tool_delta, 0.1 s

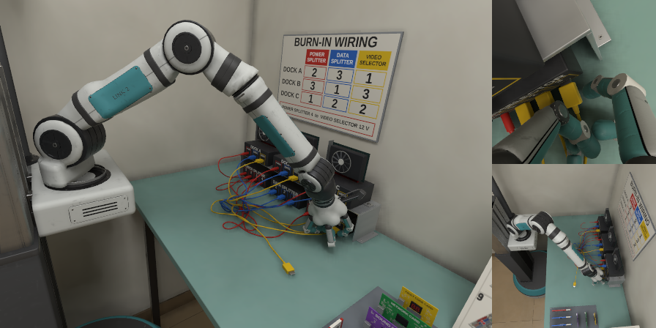R 291 479 721, 41 85 33, -65 53 -55, 39, tips 0 28 99, 22 0 143, 16 22 108, -16 22 108, -21 -2 142. Base. Camera 1305, 2 36 93, 100 -6 0

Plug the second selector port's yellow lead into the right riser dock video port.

R499501501500500500499t500499500i504498499m500500500r500500500l492498504
